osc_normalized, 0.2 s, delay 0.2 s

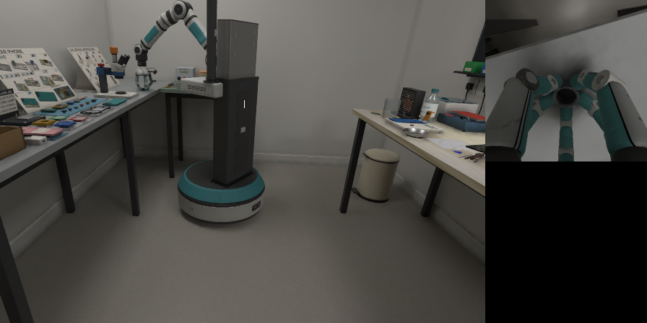R 599 157 778, 0 0 -100, 55 83 0, 28, tips 0 -21 146, 21 -6 146, 13 18 146, -13 19 146, -21 -7 146. Base. Camera -1159 1416 1097, 53 -76 -38, -81 -59 5

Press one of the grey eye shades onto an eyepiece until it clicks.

[-0.098, 0.071, 0.213, 0.041, -0.060, 0.044, 0.83, 0.000, -0.002, 0.006, 0.000, 0.000, 0.000, 0.002, 0.000, 0.007, 0.000, 0.000, 0.000, 0.000, 0.000, 0.000, 0.000, 0.000, 0.000]
